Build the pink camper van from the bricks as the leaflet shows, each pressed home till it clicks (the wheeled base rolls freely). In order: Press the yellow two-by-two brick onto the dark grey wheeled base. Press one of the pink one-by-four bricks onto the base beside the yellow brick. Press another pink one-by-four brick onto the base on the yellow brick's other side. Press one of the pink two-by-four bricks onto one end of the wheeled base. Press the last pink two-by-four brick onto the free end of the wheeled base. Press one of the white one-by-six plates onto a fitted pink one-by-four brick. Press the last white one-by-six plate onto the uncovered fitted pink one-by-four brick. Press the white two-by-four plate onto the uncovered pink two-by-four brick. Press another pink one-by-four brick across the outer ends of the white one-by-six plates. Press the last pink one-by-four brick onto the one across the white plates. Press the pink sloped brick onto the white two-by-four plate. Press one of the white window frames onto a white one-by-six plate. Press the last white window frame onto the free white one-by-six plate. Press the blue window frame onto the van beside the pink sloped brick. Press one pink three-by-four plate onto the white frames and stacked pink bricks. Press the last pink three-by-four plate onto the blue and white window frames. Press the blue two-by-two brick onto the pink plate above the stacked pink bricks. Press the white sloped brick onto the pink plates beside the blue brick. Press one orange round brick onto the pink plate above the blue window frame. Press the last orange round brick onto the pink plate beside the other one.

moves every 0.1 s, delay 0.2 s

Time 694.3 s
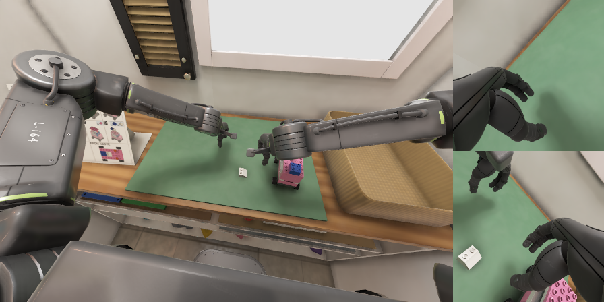C551 R528601328500600500504500600044t512511605i520567606m506567605r491534555l482533550e599528287 L494614361500600500473499404044t512489604i520433605m505433605r492466556l482467550e425534317 E508551

R480535499e465519520 L459503558501506500500
R492530499e482520512 L462503557501506500500
R499520499e493514506 L464504554501505500500
Re499508502 L468503549501504500500
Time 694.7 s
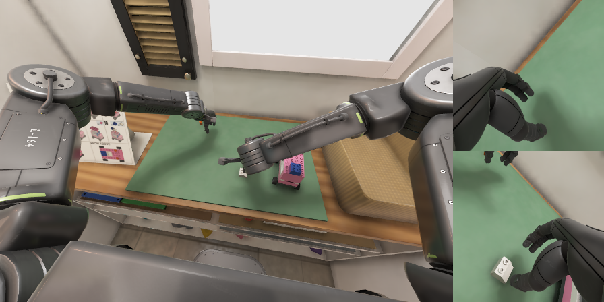C551 R517613328500600500515500599044t512511605i520567606m506567605r491534555l482533550e579530299 L480615382500600499466500406044t512489604i520433605m505433605r492466556l482467550e420539315 E508551

L473503540501504500500
L480502530
R500499499 L488502517
hold
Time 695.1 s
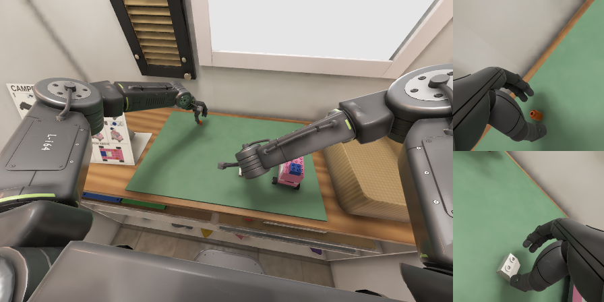C551 R516617328500600500515500599044t512511605i520567606m506567605r491534555l482533550e577533300 L469616398500600500461500408044t512489604i520433605m505433605r492466556l482467550e422545317 E508551

L500500501
hold
hold
hold
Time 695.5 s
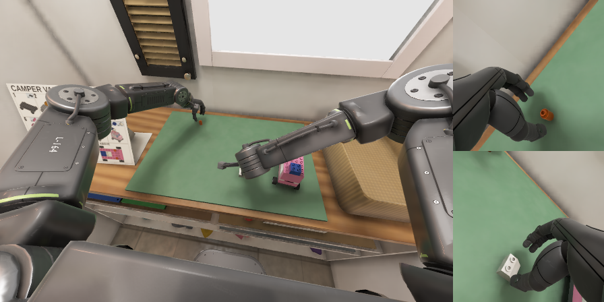C551 R516617328500600500515500599044t512511605i520567606m506567605r491534555l482533550e577533300 L467617402501600500460500408044t512489604i520433605m505433605r492466556l482467550e424549318 E508551

hold
hold
R502499499 L501499497
hold
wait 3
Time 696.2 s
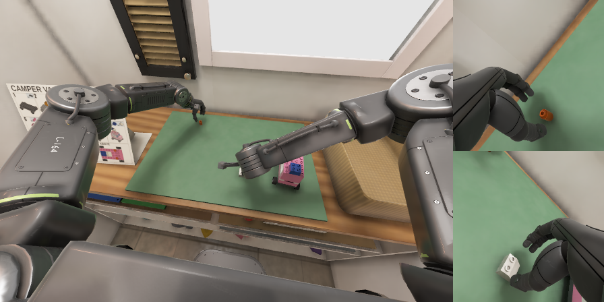C551 R516617328500600500515500599044t512511605i520567606m506567605r491534555l482533550e578533300 L467617401500600500460500408044t512489604i520433605m505433605r492466556l482467550e424549318 E508551

Li500499500
Lt500505501i498493501m500509496
Lt500513501i496486501m499522484
Lt501518499i495482499m500528468
Lt501516498i495486498m500520464
Lm501509475
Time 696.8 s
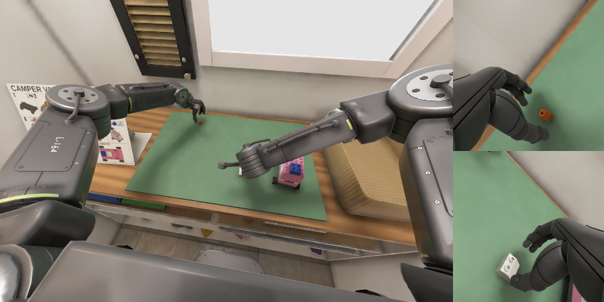C551 R516617328500600500515500599044t512511605i520567606m506567605r491534555l482533550e578533300 L467617401500600500460500408050t512498605i517422606m504449595r492466556l482467550e423549318 E508551

Lt500505499
Lm500501496
hold
hold
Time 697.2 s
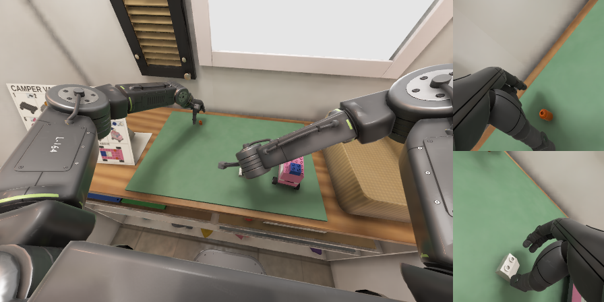C551 R516617328500600500515500599044t512511605i520567606m506567605r491534555l482533550e578533300 L467617401500600500460500408060t513511603i513413604m505463564r492466556l482467550e423549318 E508551

R500508498 Lt500495501i500506501
R499515497 Lt500489501i500511501
R499520497500500499500 Lt500488501i500512500
R499519498t500504500i500497500m500497500 Lt500487500
R500516498i500499500m500499500 Lt500488500i500508499
